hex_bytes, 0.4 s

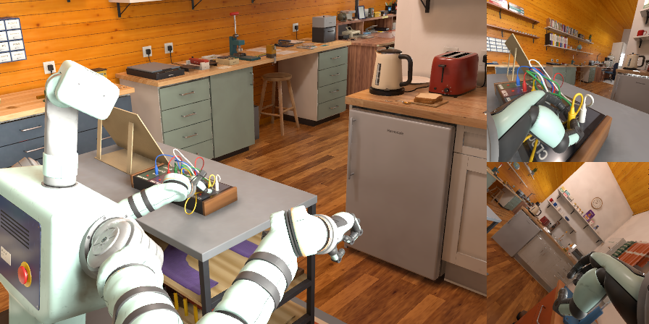R 177 497 850, 35 87 35, 62 -50 61, 12, tips 14 22 90, 14 56 91, 6 37 62. L -132 689 1574, 69 60 40, 40 14 -90, 0, tips 22 -29 90, 17 -46 92, 6 -37 54. Base. Camera 748, -1 35 94, 100 4 0

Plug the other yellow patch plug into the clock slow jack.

800800800800800800D8180080080080080080080080080083A80F7E17E37887F9DF47C88C18447C871984D800807848800800800
